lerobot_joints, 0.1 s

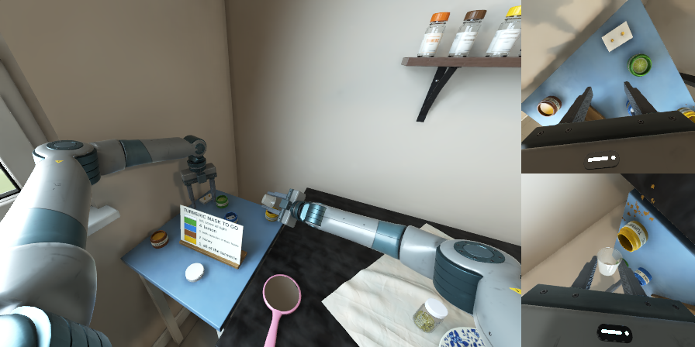R joints 79 -3 -104 66 38 -5 2, 724 331 97, 37 86 -35, -74 5 -67, 50. L joints 101 66 -112 81 96 -78 73, 602 580 81, 0 0 -100, 87 -50 0, 76. Torso joints 616. Base. Camera 135 47 616, 76 41 -51, 48 -88 0
{"right_j1.pos": 78.7, "right_j2.pos": -2.9, "right_j3.pos": -103.9, "right_j4.pos": 65.6, "right_j5.pos": 38.2, "right_j6.pos": -5.1, "right_j7.pos": 1.8, "right_grip.pos": 39, "left_j1.pos": 100.9, "left_j2.pos": 66.3, "left_j3.pos": -112.3, "left_j4.pos": 80.8, "left_j5.pos": 96.1, "left_j6.pos": -78.5, "left_j7.pos": 73.1, "left_grip.pos": 59, "t1.pos": 616.2, "forward.pos": 0.0, "left.pos": 0.0, "turn_left.pos": 0.0}

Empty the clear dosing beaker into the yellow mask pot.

{"right_j1.pos": 83.5, "right_j2.pos": -4.6, "right_j3.pos": -109.8, "right_j4.pos": 67.9, "right_j5.pos": 25.1, "right_j6.pos": -7.0, "right_j7.pos": -10.2, "right_grip.pos": 38, "left_j1.pos": 100.9, "left_j2.pos": 66.3, "left_j3.pos": -112.3, "left_j4.pos": 80.8, "left_j5.pos": 96.1, "left_j6.pos": -78.5, "left_j7.pos": 73.1, "left_grip.pos": 59, "t1.pos": 616.2, "forward.pos": -0.1, "left.pos": 0.0, "turn_left.pos": 0.0}
